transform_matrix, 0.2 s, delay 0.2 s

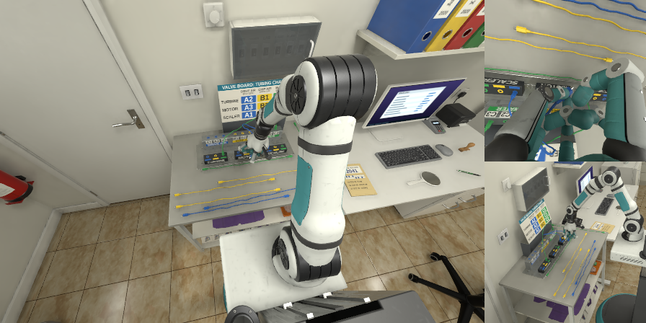R 544 9 1037, 10 14 -99, 67 73 17, 14, tips 0 -3 144, 26 -8 108, 16 21 108, -5 15 146, 20 7 93. Base. Camera 14 172 1732, 58 -12 -81, -20 -98 0
matrix: -0.740 0.666 0.096 0.544 0.672 0.727 0.138 0.009 0.022 0.167 -0.986 1.037; gripper: 0.014; thumb: 0.000 -0.003 0.144; index: 0.026 -0.008 0.108; middle: 0.016 0.021 0.108; ring: -0.005 0.015 0.146; little: 0.020 0.007 0.093
base: 0.000 0.000 0.000

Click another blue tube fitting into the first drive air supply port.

matrix: -0.732 0.636 0.244 0.618 0.648 0.761 -0.037 -0.031 -0.209 0.131 -0.969 1.066; gripper: 0.011; thumb: 0.000 0.011 0.132; index: 0.026 -0.008 0.109; middle: 0.016 0.022 0.108; ring: 0.000 -0.001 0.137; little: 0.020 0.007 0.094
